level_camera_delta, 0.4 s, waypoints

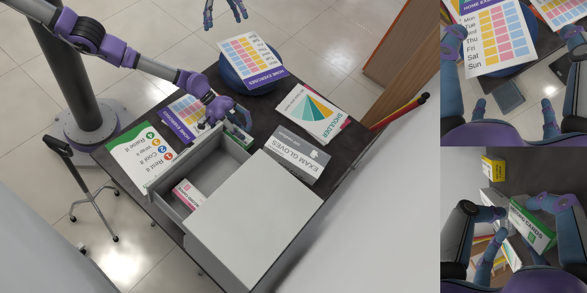R 198 1138 717, 73 50 -47, 8 62 78, 57, tips 0 -32 176, 49 -6 178, -6 45 178, -29 0 175. L 126 1052 1254, 31 67 -68, -62 -40 -67, 195, tips 0 110 179, 110 0 179, 0 -110 179, -110 0 179. Camera 1949, 9 86 50, 100 -10 0

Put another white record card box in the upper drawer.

R503485498500503500485t500500500i489506497m506490497r501500500 L500500500
